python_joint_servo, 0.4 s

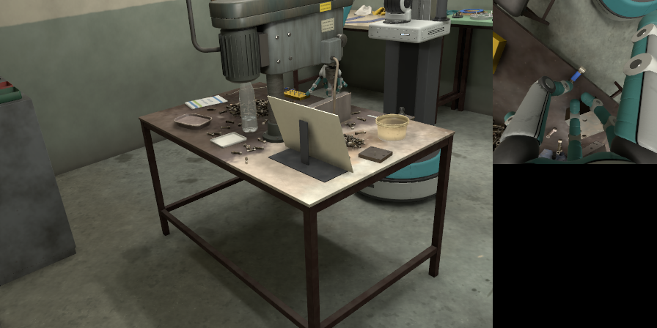R joints -4 50 96 0 34 -72, 619 36 41, 1 0 -100, 24 97 0, 22, tips 0 -19 147, 113 -37 129, 11 15 146, -11 15 147, -110 -35 132. Torso joints 659. Base. Camera 2238 1587 728, -51 -75 -42, -79 60 -9
arm.servo_j([-0.064, 0.869, 1.667, 0.002, 0.597, -1.263])
arm.gripper.move(0.022)
arm.move_thumb(0.000, -0.019, 0.147)
arm.move_index(0.113, -0.037, 0.129)
arm.move_middle(0.011, 0.015, 0.146)
arm.move_ring(-0.011, 0.015, 0.147)
arm.move_little(-0.110, -0.035, 0.132)
torso.move(0.659)
base.move(0.000, 0.000, 0.000)

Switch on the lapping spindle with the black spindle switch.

arm.servo_j([-0.209, 0.802, 1.681, -0.007, 0.658, -1.496])
arm.gripper.move(0.029)
arm.move_thumb(0.000, -0.023, 0.147)
arm.move_index(0.113, -0.036, 0.129)
arm.move_middle(0.013, 0.018, 0.146)
arm.move_ring(-0.013, 0.018, 0.147)
arm.move_little(-0.113, -0.036, 0.128)
